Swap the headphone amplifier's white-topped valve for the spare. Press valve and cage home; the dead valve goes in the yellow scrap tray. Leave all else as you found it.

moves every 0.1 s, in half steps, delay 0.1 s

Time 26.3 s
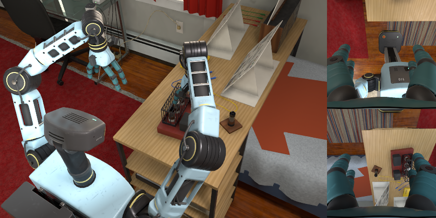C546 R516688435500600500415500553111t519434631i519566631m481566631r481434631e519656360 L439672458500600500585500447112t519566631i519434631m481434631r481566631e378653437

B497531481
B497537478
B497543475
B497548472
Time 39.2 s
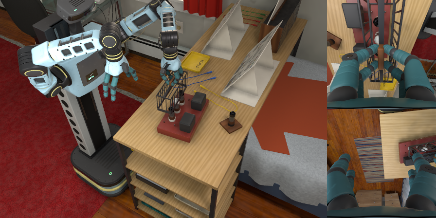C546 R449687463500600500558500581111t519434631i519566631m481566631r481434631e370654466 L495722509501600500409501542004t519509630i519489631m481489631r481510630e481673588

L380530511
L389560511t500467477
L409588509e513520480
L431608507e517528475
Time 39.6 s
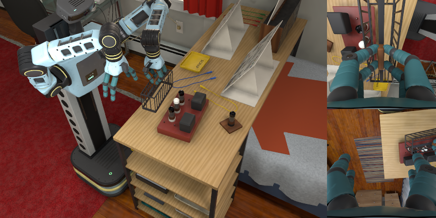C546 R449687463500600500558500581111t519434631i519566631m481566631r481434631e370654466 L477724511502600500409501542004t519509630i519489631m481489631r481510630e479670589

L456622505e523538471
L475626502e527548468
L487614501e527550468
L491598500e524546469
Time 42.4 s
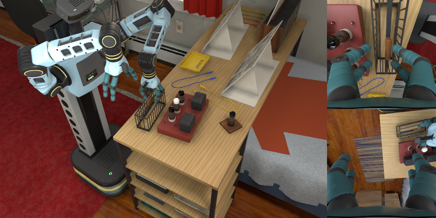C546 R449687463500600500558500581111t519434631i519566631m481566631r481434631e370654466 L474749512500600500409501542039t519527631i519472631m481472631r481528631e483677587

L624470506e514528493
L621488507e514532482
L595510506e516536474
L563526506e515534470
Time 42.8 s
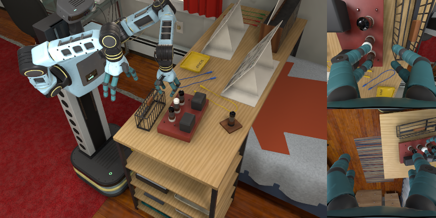C546 R449687463500600500558500581111t519434631i519566631m481566631r481434631e370654466 L493742512500600500409500542039t519527631i519472631m481472631r481528631e484679591

L532526503
hold
hold
hold
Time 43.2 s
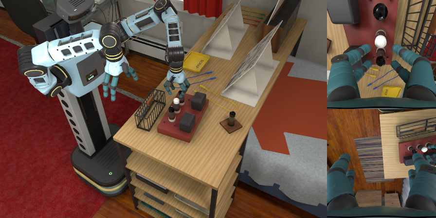C546 R449687463500600500558500581111t519434631i519566631m481566631r481434631e370654466 L502746513500600500409500542039t519527631i519472631m481472631r481528631e486681591

hold
L497518501500498500500
L499536502
L499554502
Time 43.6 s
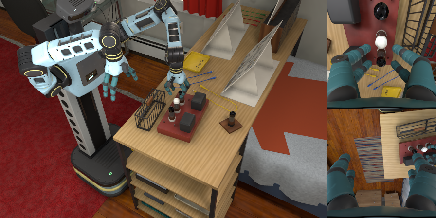C546 R449687463500600500558500581111t519434631i519566631m481566631r481434631e370654466 L502747513500600500409500542039t519527631i519472631m481472631r481528631e486681591

L497560501
L495554502
L495542502
L495526502
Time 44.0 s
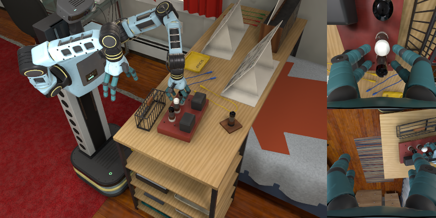C546 R449687463500600500558500581111t519434631i519566631m481566631r481434631e370654466 L503756513500600500409500541039t519527631i519472631m481472631r481528631e487685590

hold
hold
Lt500496500i500505500m500505500r500495500
hold
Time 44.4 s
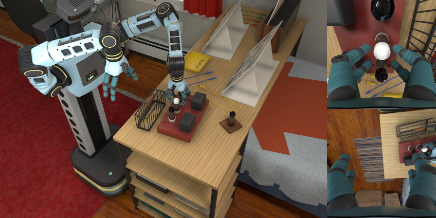C546 R449687463500600500558500581111t519434631i519566631m481566631r481434631e370654466 L503759513500600500409500542038t519527631i519473631m481473631r481528631e488686589

Lt500496500i500505500m500505500r500495500
Lt500496500i500505500m500505500r500495500
Lt500496500i500505500m500505500r500495500
Lt500496500i500505500m500505500r500495500
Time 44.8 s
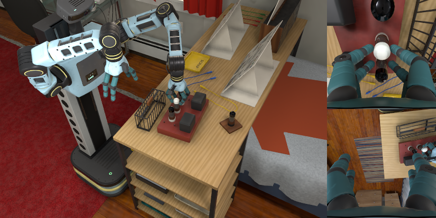C546 R449687463500600500558500581111t519434631i519566631m481566631r481434631e370654466 L503759513500600500409500542027t519522631i519479631m481479631r481521631e488686589

Lt500501500i500501500m500505500r500495500
Lm500505500r500495500
Lm500505500r500495500
Lm500505500r500495500
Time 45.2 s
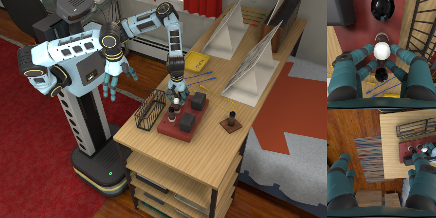C546 R449687463500600500558500581111t519434631i519566631m481566631r481434631e370654466 L503759513500600500409500542027t519523631i519479631m481485631r481516631e488686590

Lm500505500r500495500
Lm500505500r500495500
Lm500505500r500495500
Lm500505500r500495500
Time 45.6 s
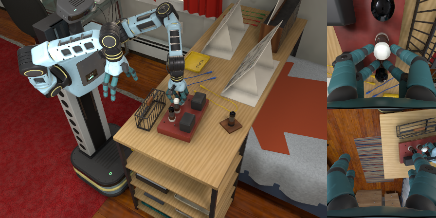C546 R449687463500600500558500581111t519434631i519566631m481566631r481434631e370654466 L503759513500600500409500541027t519523631i519479631m481490631r481510631e488686590

Lm500505500r500495500
Lt500486495i500522491m500519489r500481489
Lt500472487i500541475m500536471r500465472
Lt500469483i500546467m500540462r500460463
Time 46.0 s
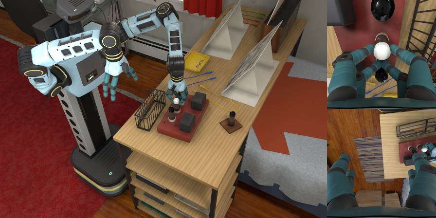C546 R449687463500600500558500581111t519434631i519566631m481566631r481434631e370654466 L503759513500600500409500541023t519520630i519482631m481495631r481505631e488686589

Lt500469483i500545466r500461463
L495494502t500468483i500546465m500540461r500460462
L496492500i500547464m500541461r500459461
L496488500t500467481i500548461m500542457r500458458
L495484502t500466480i500549459m500543456r500458456
L495490502
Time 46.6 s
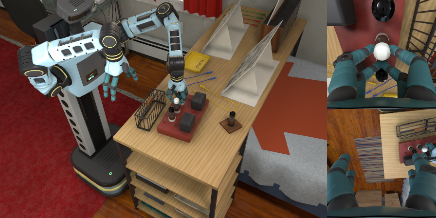C546 R450687463500600500558500581111t519434631i519566631m481566631r481434631e370654466 L503758513500600500409500542021t519519629i519482631m481496630r481505630e488686589

L495492502
hold
L496494500
L496494500
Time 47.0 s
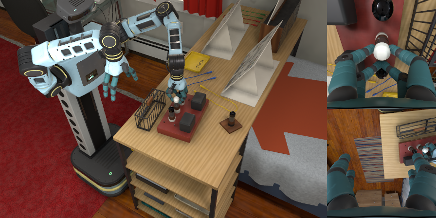C546 R449687463500600500558500581111t519434631i519566631m481566631r481434631e370654466 L503756513500600500409500541021t519519629i519482631m481496630r481505630e488685590

L496494500
L495492502
L495488502
L495486502
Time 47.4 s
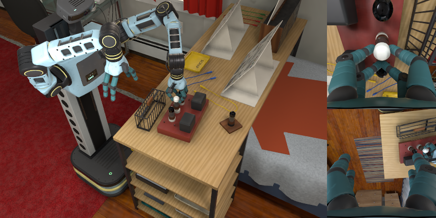C546 R449687463500600500558500581111t519434631i519566631m481566631r481434631e370654466 L503755513500600500409500542021t519519629i519482631m481496630r481505630e488685590

L495484502
hold
hold
L497498501
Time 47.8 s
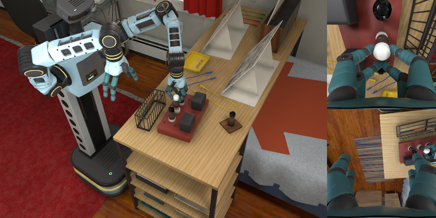C546 R449687463500600500558500581111t519434631i519566631m481566631r481434631e370654466 L503753513500600500409500542021t519519629i519482631m481496630r481505630e487684590

hold
hold
hold
L495478502t499471485i500545467m500539464r500461464
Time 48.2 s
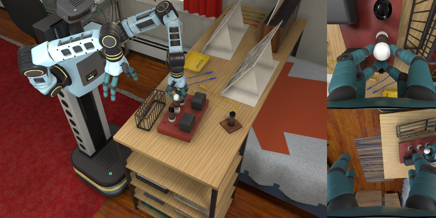C546 R449687463500600500558500581111t519434631i519566631m481566631r481434631e370654466 L503753513500600500409500542021t519519629i519482631m481496630r481505630e487684590

L495452502t499476489i501539475m500534473r500466473e493494475
L495414502t500479492i501535480m500530478r500470478e488482477
L497388507500498500500t500481493i501532483m500527481r500473481e485474480
L504380530500492500500t500483494i501530485m500525483r500475483
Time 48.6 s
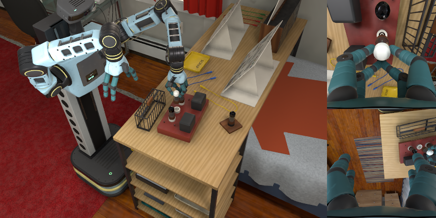C546 R449687463500600500558500581111t519434631i519566631m481566631r481434631e370654466 L503744513500600500409500541021t518520630i519482631m481495630r481505630e486681591

L513394560500486500500t500484494i501528486m500524485r500476485
L525436594500478500500t500484495i501527487m500523486r500478486
L534480617502474501500t500485495i501526488m500522487r500479487
L539516630502470501500i500525488m500521487e507530579
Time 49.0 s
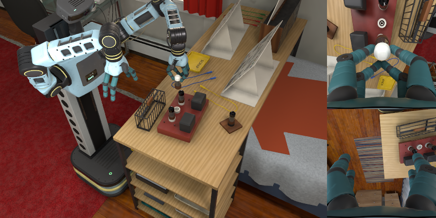C546 R449687463500600500558500581111t519434631i519566631m481566631r481434631e370654466 L506728523500600499406501534022t518520630i519482631m481495630r481505630e483677598

L540534635502468501500t500485495i500524489r500479488e504538580
L540542635502468501500t500486495r500480488e501544579
L540546635502468501500m500520488e499550574
L540548635504468502500e498564569
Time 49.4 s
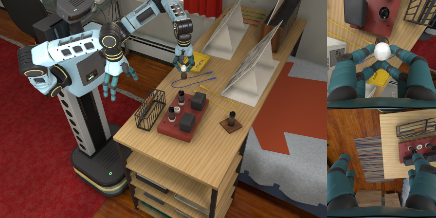C546 R449687463500600500558500581111t519434631i519566631m481566631r481434631e370654466 L513733544500600498401501517022t518520630i519482631m481495630r481505630e483682617

L539548637504468502500
L539548637504468502500
L538548639503468499500
L538548639503468499500
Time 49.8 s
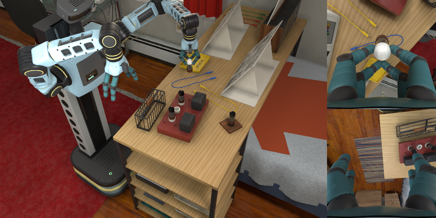C546 R449687463500600500558500581111t519434631i519566631m481566631r481434631e370654466 L521740566500600499400500499022t518520630i519482631m481495630r481505630e479694633

L536548638502468501500t500486496i500523490r500481489
L537548636504468502500
L537550636504468502500
L535554631504470500500
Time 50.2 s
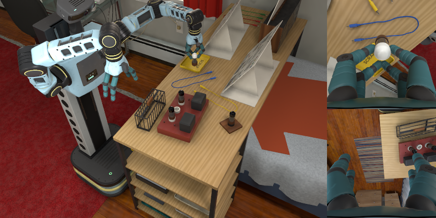C546 R449687463500600500558500581111t519434631i519566631m481566631r481434631e370654466 L528748587500600498402499482022t518520630i519482631m481495630r481505630e473707645

L533560621503472499500
L523562593503480499500
L512560562503486499500
L503542534
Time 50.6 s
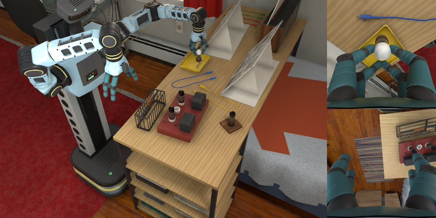C546 R449687463500600500558500581111t519434631i519566631m481566631r481434631e370654466 L534757605500600499405499467022t518520631i519482631m481495630r481505630e467715650

hold
hold
hold
hold
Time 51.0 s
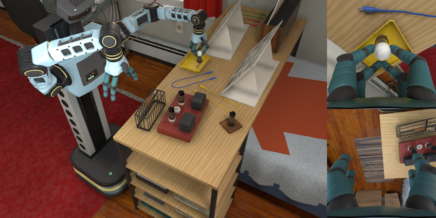C546 R449687463500600500558500581111t519434631i519566631m481566631r481434631e370654466 L535761608500600500406500465022t518520631i519482631m481495630r481505630e465717651

L487518501t500488496i500520491m500517490r500483490
L482534501t500491497i500516494m500513493r500487493
L481546503499500502500t500493498i500513496m500511495r500490495
L485542504t500494499i500511497m500509496r500492496
L488532508t500495499i500509497m500507497r500493497
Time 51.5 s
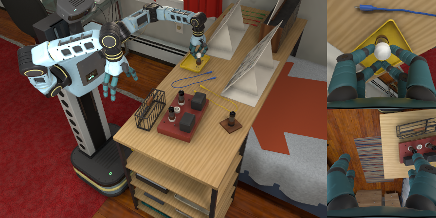C546 R449687463500600500558500581111t519434631i519566631m481566631r481434631e370654466 L534765609500600500406500465023t518521631i519482631m481495630r481506630e464718652

L488518512t500496499i500509497m500506497r500494497
L484510521i500508498r500495498
L481508533i499507498m500505498
L478514541t500496499i499506498r500495498
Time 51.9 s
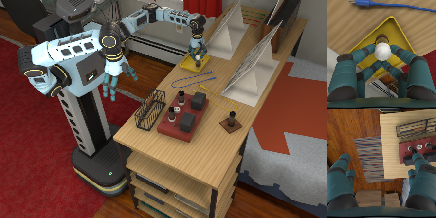C546 R449687463500600500558500581111t519434631i519566631m481566631r481434631e370654466 L533769610500600500406500465024t518522631i519482631m481494631r481506630e463719653

L478518545i499506498m500504498r500496498
L476524544i499505498
L478530541t500497499
L481534533
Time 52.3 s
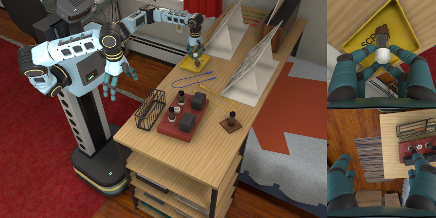C546 R449687463500600500558500581111t519434631i519566631m481566631r481434631e370654466 L530772617500600499406500465024t518522631i519482631m481494631r481507630e458723655

L483532525i499505499
L486530518i499505499
L488526512i499505499
L491522505i499505499
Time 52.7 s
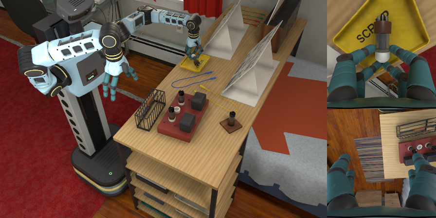C546 R449687463500600500558500581111t519434631i519566631m481566631r481434631e370654466 L528777622500600500406500465024t518522631i519482631m481494631r481507630e454725657

L493516501
hold
Lt500498500i499504499m500503499r500497499
Lt500499500i500501500m500501500r500499500
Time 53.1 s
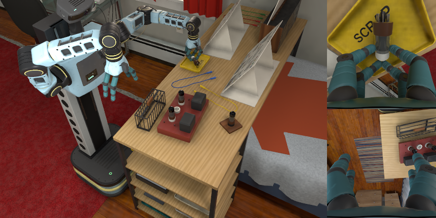C546 R449687463500600500558500581111t519434631i519566631m481566631r481434631e370654466 L528780623500600500406500465023t518521630i519482631m481494631r481507630e454725657

Lt500501500i500499500m500499500r500501500
Lt500503500i500497500m500497500r500503500
Lt500505500i500495500m500495500r500505500
Lt500514500i500487500m500478500r500521500
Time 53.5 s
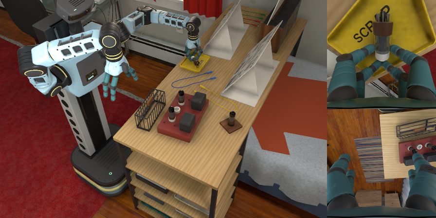C546 R449687463500600500558500581111t519434631i519566631m481566631r481434631e370654466 L528780623500600500406500465027t518523631i519480631m481492631r481508631e454725657

Lt500509500i500491500r500520500
Lt500502500
Lt500497500
Lm500497500r500504500
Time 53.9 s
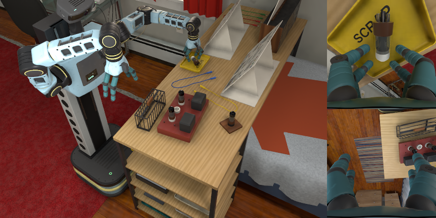C546 R449687463500600500558500581111t519434631i519566631m481566631r481434631e370654466 L528780623500600500406500465047t518533631i519470631m481473631r481527631e454725657

hold
hold
hold
hold
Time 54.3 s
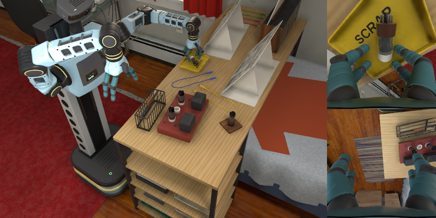C546 R449687463500600500558500581111t519434631i519566631m481566631r481434631e370654466 L528780623500600500406500465044t518530631i519470631m481471631r481529631e454725657

hold
Lr500502501
hold
hold
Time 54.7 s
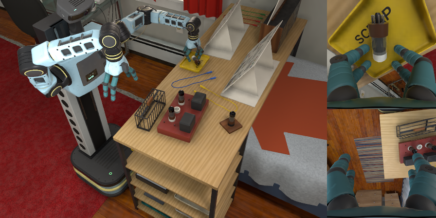C546 R449687463500600500558500581111t519434631i519566631m481566631r481434631e370654466 L528780623500600500406500465044t518530631i519470631m481470631r481530631e454725657

Lr500501500
hold
hold
hold
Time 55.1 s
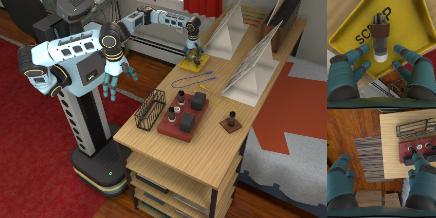C546 R449687463500600500558500581111t519434631i519566631m481566631r481434631e370654466 L528780623500600500406500465044t518530631i519470631m481470631r481531631e454725657

hold
hold
hold
Lr500500499
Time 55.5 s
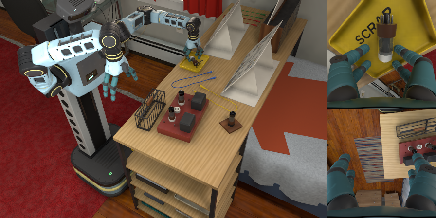C546 R449687463500600500558500581111t519434631i519566631m481566631r481434631e370654466 L528780623500600500406500465044t518530631i519470631m481470631r481531631e454725657

hold
hold
hold
hold
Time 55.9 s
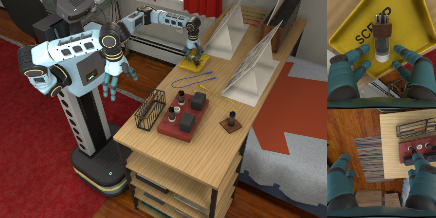C546 R449687463500600500558500581111t519434631i519566631m481566631r481434631e370654466 L528780623500600500406500465044t518530631i519470631m481470631r481530631e454725657

Lr500500501
hold
hold
L494488499
L494470499t500498500i500502500m500502500r500497500
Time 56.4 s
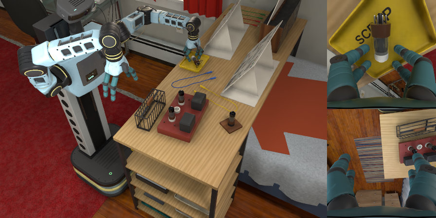C546 R449687463500600500558500581111t519434631i519566631m481566631r481434631e370654466 L528780623500600500406500465044t518530631i519470631m481470631r481530631e454725657

L494442493500498500500t500495500i500508499m500507499r500492499
L495416487500496500500t500499500i500501500m500501500r500498500
L494398473500488500500t500499500i500501500m500500501
L493390460500480500500i500498500m500498500
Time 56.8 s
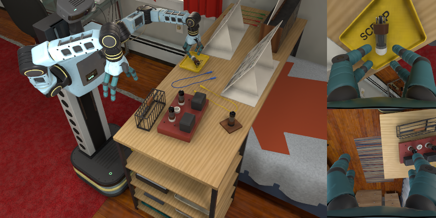C546 R449687463500600500558500581111t519434631i519566631m481566631r481434631e370654466 L528770622500600500407500463038t518528631i519474631m481474631r481526631e454724657

L492394442499472502500i500499500r500501500
L492400427499464502500
L493410416499458502500
L494420413500456500500
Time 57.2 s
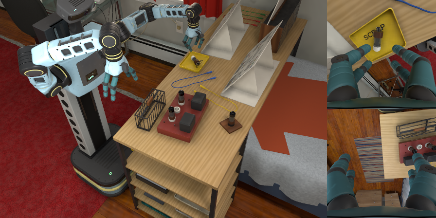C546 R449687463500600500558500581111t519434631i519566631m481566631r481434631e370654466 L528753613500600500414500448039t518528631i519473631m481472631r481528631e459720655

L494436423499460502500
L494450439499468502500
L493470462497480501500
L494484480
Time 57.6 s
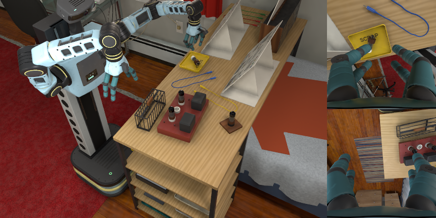C546 R449687463500600500558500581111t519434631i519566631m481566631r481434631e370654466 L528742601500600500428500431039t518528631i519472631m481472631r481528631e467713650

L492494492500496500500
hold
L494500499500500500500
hold
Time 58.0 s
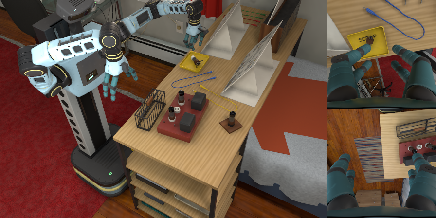C546 R449687463500600500558500581111t519434631i519566631m481566631r481434631e370654466 L528741599500600500430500429039t518528631i519472631m481472631r481528631e469711649

B500500499
B498503493
B495507484
B492512472
B490516462
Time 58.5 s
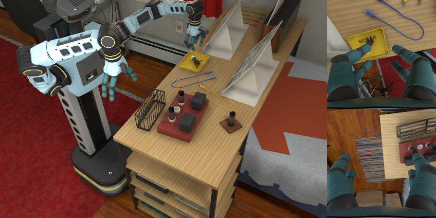C546 R448687463500600500560500580111t519434631i519566631m481566631r481434631e368654467 L529741597500600500428500430039t518528631i519472631m481472631r481528631e471711648

B487520451
B483526440
B483529434
B485530431
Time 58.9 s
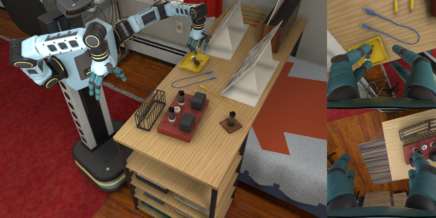C546 R434687464500600500570500571111t519434631i519566631m481566631r481434631e357655477 L533741586500600500420500441039t518528631i519472631m481472631r481528631e483710643

R499504502 B485531427
B484533422
R493504497 L494500498 B483534420
B482535418
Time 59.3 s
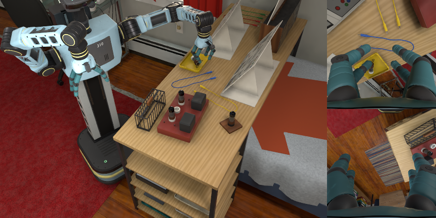C546 R416688469500600500584500555111t519434631i519566631m481566631r481434631e343655498 L538741567500600500409500459039t518528631i519472631m481472631r481528631e501710633

B481535418
B481534420
B481533423
B482531427
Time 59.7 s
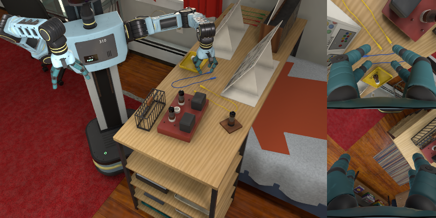C546 R396687479500600500594500533111t519434631i519566631m481566631r481434631e332655525 L538741545500600500402500482039t518528631i519472631m481472631r481528631e518710617

B484528433
B485525440
B487522448
B489518457
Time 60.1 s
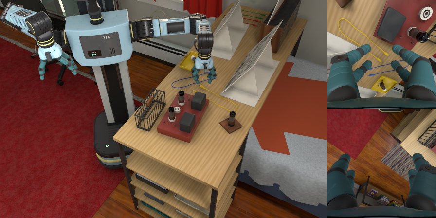C546 R381687490500600500599500514111t519434631i519566631m481566631r481434631e328655548 L534741526500600500400500502039t518528631i519472631m481472631r481528631e529710601

B491514467
B494509477
B497505488
hold
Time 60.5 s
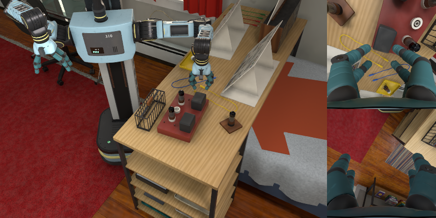C546 R375687497500600500600500503111t519434631i519566631m481566631r481434631e328655560 L530741518500600500401500513039t518528631i519472631m481472631r481528631e534710593

hold
hold
hold
L516504494500488500500
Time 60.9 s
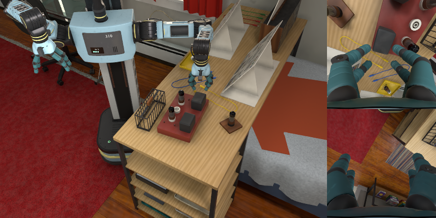C546 R374688497500600500600500503111t519434631i519566631m481566631r481434631e328655561 L530741517500600500401500513039t518528631i519472631m481472631r481528631e534710592

L537508481500476500500
R496504505 L564512462500458500500
L586516448500444500500
L601520439501432498500
